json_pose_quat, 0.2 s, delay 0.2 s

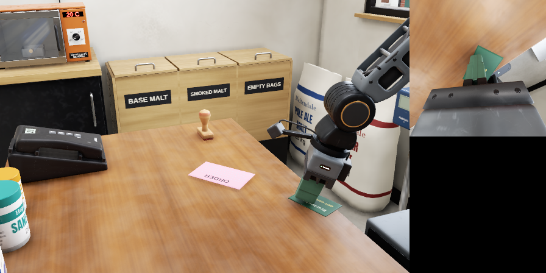R 206 320 18, 16 25 -95, 84 -54 -1, 0. Camera -366 703 419, 88 -28 -39, -31 -95 -2
{"arm": {"position": [0.206, 0.320, 0.018], "rotation": [0.075, -0.869, -0.471, -0.131], "gripper": 0.000}}

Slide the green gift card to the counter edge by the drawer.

{"arm": {"position": [0.212, 0.324, 0.032], "rotation": [0.072, -0.871, -0.468, -0.135], "gripper": 0.001}}
